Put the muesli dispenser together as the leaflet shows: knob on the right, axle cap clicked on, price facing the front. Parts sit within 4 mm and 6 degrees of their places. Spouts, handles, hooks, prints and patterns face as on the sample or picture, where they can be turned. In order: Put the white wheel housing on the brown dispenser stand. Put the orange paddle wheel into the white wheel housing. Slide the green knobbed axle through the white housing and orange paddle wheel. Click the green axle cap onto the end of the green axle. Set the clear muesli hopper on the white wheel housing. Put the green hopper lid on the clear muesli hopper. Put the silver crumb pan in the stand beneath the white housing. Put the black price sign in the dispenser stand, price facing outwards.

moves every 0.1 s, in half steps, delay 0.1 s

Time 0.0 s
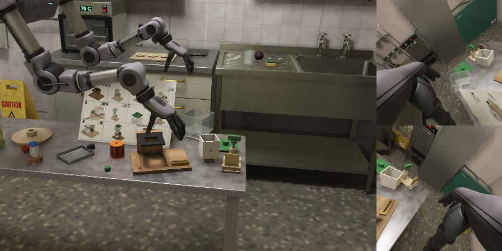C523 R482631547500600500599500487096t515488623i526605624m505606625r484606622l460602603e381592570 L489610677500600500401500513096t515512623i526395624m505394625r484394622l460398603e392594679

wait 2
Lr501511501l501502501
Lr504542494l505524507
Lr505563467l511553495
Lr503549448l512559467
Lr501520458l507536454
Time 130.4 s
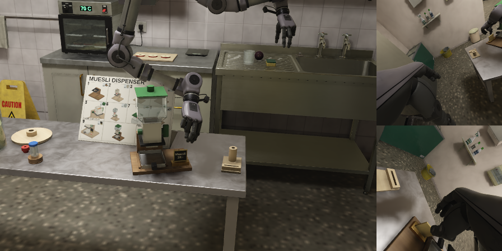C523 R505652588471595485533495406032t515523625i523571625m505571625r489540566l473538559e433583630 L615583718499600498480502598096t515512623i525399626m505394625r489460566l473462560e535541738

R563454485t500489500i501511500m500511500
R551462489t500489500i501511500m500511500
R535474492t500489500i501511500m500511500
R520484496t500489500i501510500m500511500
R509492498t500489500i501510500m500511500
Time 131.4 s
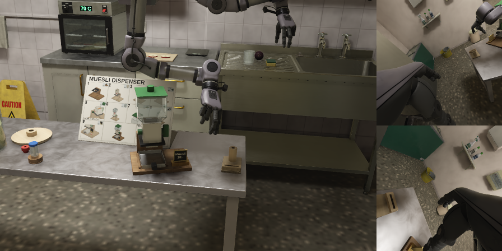C523 R521639584471595485533496406096t515490623i526602625m505605626r489540566l473538559e446586626 L615583718499600498480502598096t515512623i525399626m505394625r489460566l473462560e535541738

hold
hold
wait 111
R500500503
R503500516
R505500535
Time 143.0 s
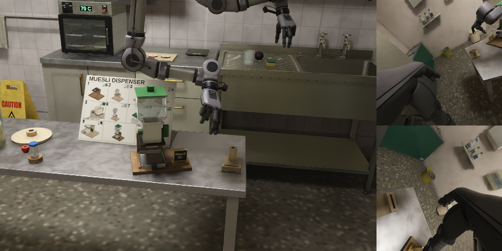C523 R521639585471595485533496406096t515488623i526604625m505606626r489540566l473538559e446586627 L615583718499600498480502598096t515512623i526396625m505394625r489460566l473462560e535541738

R508502550
R507502556
R507500549
R505500537
R502500519
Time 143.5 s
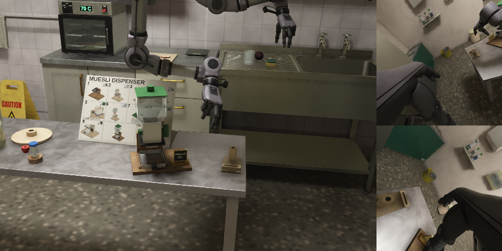C523 R523639598471595485533496406096t515488623i526604625m505606626r489540566l473538559e448586638 L615583718499600498480502598096t515512623i526396625m505394625r489460566l473462560e535541738

hold
hold
R500500500
hold
hold
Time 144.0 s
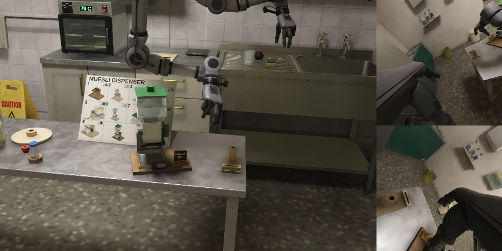C523 R523639599471595485533496406096t515488623i526604625m505606626r489540566l473538559e448586641 L615583718499600498480502598096t515512623i526396625m505394625r489460566l473462560e535541738

hold
hold
hold
hold
hold
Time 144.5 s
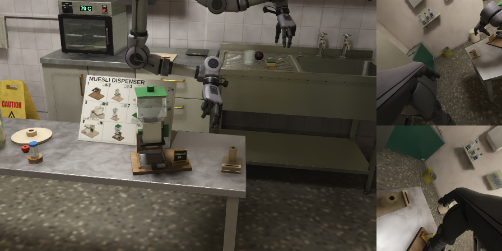C523 R523639599471595485533496406096t515488623i526604625m505606626r489540566l473538559e448586641 L615583718499600498480502598096t515512623i526396625m505394625r489460566l473462560e535541738

hold
hold
hold
hold
hold
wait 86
done
